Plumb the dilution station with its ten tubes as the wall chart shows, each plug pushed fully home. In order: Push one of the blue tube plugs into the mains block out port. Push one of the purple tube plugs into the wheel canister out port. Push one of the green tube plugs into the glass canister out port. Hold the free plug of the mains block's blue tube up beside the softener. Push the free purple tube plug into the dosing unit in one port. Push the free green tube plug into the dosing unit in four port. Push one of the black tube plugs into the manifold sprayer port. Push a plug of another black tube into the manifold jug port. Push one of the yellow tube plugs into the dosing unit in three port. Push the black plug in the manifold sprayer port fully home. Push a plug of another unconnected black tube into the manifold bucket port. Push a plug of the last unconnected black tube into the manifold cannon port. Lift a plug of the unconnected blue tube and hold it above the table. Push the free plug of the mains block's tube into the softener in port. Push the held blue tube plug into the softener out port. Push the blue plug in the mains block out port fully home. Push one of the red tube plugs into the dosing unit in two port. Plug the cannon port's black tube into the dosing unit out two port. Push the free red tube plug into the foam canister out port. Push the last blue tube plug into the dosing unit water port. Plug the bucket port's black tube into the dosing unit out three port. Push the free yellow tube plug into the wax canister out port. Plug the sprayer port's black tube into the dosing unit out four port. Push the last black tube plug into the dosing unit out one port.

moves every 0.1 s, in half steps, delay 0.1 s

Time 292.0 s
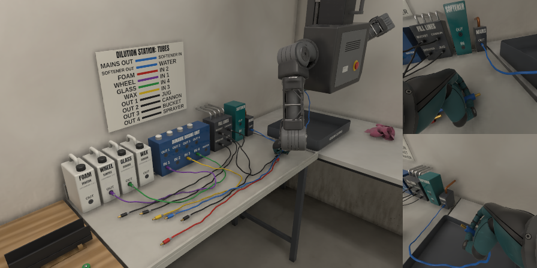C523 R658628718485589456425519564002t520536606i519559608m506546563r490544556e746529687 L610695634523591534583500445000t518465605i519443607m506456568r490459560e589623523

L484426484508492495500t501492496i502509495m500500497r500499497e488478461
L473418475513488494500i500508496m500500497e482472450
L464418468515484492500i498509495r500499498e480466444
L458424463513484492500t503489494i500511493m500499498e476462444
L449434457511484495500t502487493i501513492r500499499e469456443
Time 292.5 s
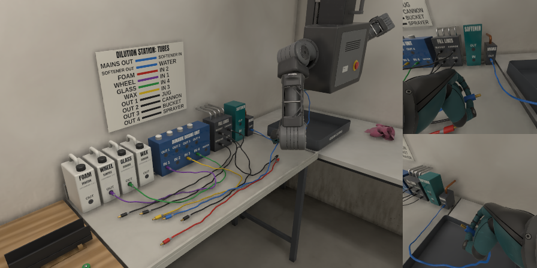C523 R658628718485589456425519564002t520536606i519559608m506546563r490544556e746529687 L604674629524586545589500453001t518465605i520443608m506456563r490458556e585617512

L440444452512484497500t502485492i501515490e463452444
L434454447510484497500t502487493i499513492e458444444
L429462444508484497500t503485492i501515491e452438449
L429468446508484497500t503483490i503516489e449436455
L436472451508486499500t503481489i504518488
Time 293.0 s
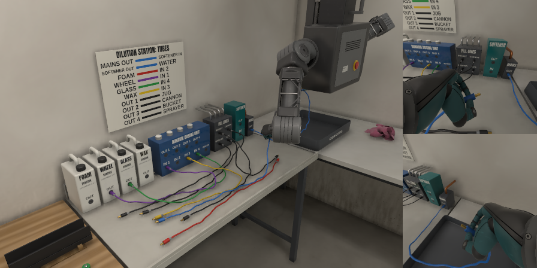C523 R658628718485589456425519564002t520536606i519559608m506546563r490544556e746529687 L589662617520581554594500465001t518465605i519443607m506455562r490457555e574603498

L454478463506490499500
L469486475502494500500
L485494488t502485492i503514491
Lt501490495i502510494m500499499r500499499
L500500500t501493497i501508496
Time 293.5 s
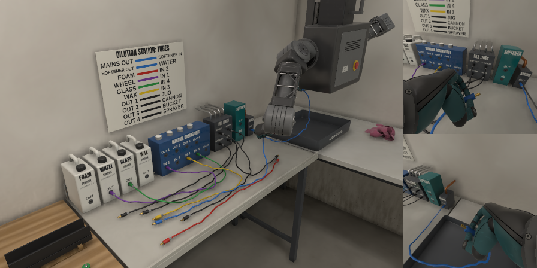C523 R657628718485589456425519564002t520536606i519559608m506546563r490544556e746529687 L577657608517579559596500473001t519465605i519443607m506455562r490457555e566591491

Lr499500500
Lr500500501
hold
hold
hold
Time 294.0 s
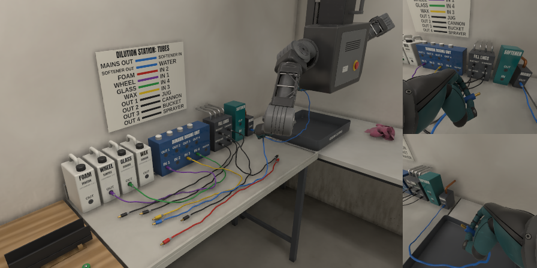C523 R658628718485589456425519564002t520536606i519559608m506546563r490544556e746529687 L577657609517579559596500473002t519466606i518443607m506454562r490456555e566591491

hold
hold
Lt501492496m500501501
hold
hold
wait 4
